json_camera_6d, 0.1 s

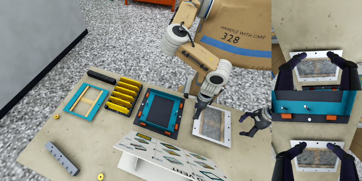R 324 115 728, 8 59 80, 37 -77 53, 55, tips 0 -36 146, 0 35 146. L 537 183 678, -8 54 84, -37 77 -53, 54, tips 0 36 146, 0 -35 146. Base. Camera 740, -1 -57 -82
{"right": {"position": [0.324, 0.115, 0.728], "rotation": [-0.925, -0.255, 0.280, 0.370, -0.765, 0.526], "gripper": 0.055, "thumb": [0.000, -0.036, 0.146], "index": [0.000, 0.035, 0.146]}, "left": {"position": [0.537, 0.183, 0.678], "rotation": [0.926, 0.351, -0.142, -0.371, 0.766, -0.525], "gripper": 0.054, "thumb": [0.000, 0.036, 0.146], "index": [0.000, -0.035, 0.146]}, "base": [0.000, 0.000, 0.000]}

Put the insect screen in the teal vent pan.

{"right": {"position": [0.327, 0.130, 0.753], "rotation": [-0.927, -0.250, 0.281, 0.367, -0.769, 0.524], "gripper": 0.055, "thumb": [0.000, -0.036, 0.146], "index": [0.000, 0.036, 0.146]}, "left": {"position": [0.533, 0.196, 0.706], "rotation": [0.929, 0.345, -0.137, -0.363, 0.769, -0.526], "gripper": 0.055, "thumb": [0.000, 0.036, 0.146], "index": [0.000, -0.036, 0.146]}, "base": [0.000, 0.000, 0.000]}
